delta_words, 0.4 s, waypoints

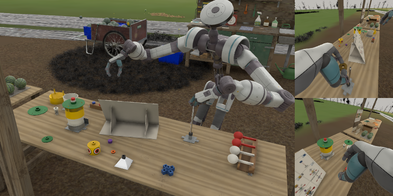R -250 743 1890, -2 93 -37, -100 1 7, 50, tips 21 23 153, 30 93 154, 6 93 154. L 330 790 1479, -17 87 46, 94 0 35, 13, tips 25 -34 133, 26 -79 135, 9 -56 79. Base. Camera 1085, 1 45 89, 100 -1 0

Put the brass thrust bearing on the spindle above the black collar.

R right 0 open 1t500500500i500500500m500500500 L left 11 down 9 away 29 tipaway 0 close 13t501495498i501508497m500501501 B500500500
